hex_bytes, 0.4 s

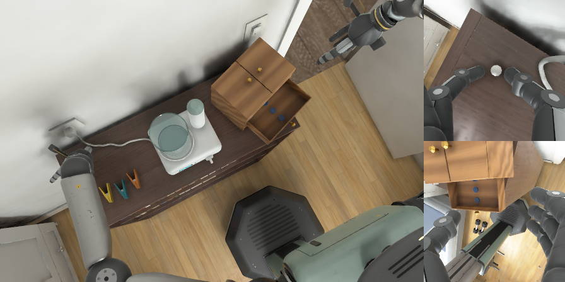R 330 888 413, -48 87 -13, 62 44 65, 85, tips 0 -52 145, 23 50 147, 0 50 147, -23 50 147. L -449 1134 138, -36 91 20, 59 6 81, 24, tips 0 22 145, 23 -99 132, 0 -20 146, -23 -97 134. Camera 2208, 0 98 18, 100 0 0

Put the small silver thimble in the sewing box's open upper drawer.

80180080080080080052E8008008008008008008008008008008008007FA80381C800800800CC8800800800800800800800800800800804810
